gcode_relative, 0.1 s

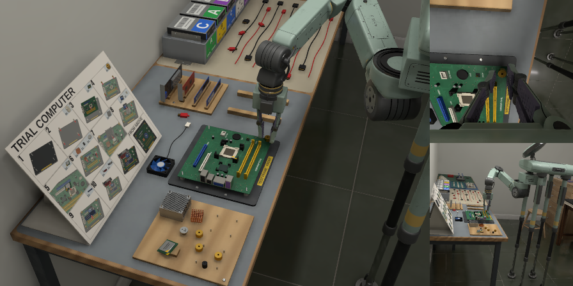R 526 33 47, -1 0 -100, -100 -4 1, 22. Base. Camera 302 1089 936, 26 -71 -65, -94 -33 -1

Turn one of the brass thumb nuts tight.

G91 G1 X0.0 Y0.0 Z0.5 A0.0 B0.0 C11.0 S22.3
